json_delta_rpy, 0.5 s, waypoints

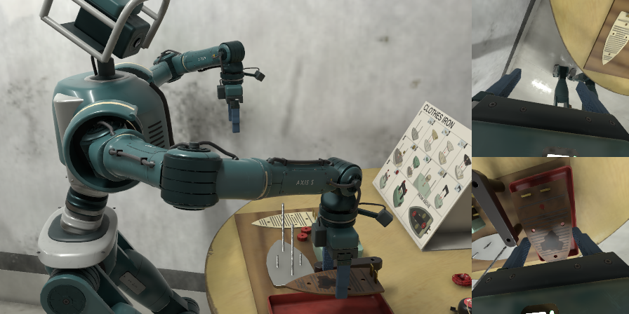R 462 -372 886, -2 -1 -100, 0 -100 1, 84. L 341 297 1009, 0 1 -100, 0 -100 -1, 110. Base. Camera 203 -1235 1467, 9 93 -35, 99 -10 -4

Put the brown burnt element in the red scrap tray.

{"right": {"position": {"x": 0.1, "y": 0.3, "z": -37.6}, "rotation": {"roll": 0.0, "pitch": -0.2, "yaw": -0.1}, "grip": 0.67}, "left": {"position": {"x": -0.2, "y": 0.0, "z": -0.4}}, "base": {"forward": -0.2, "left": 0.1, "turn_left": 0.0}}
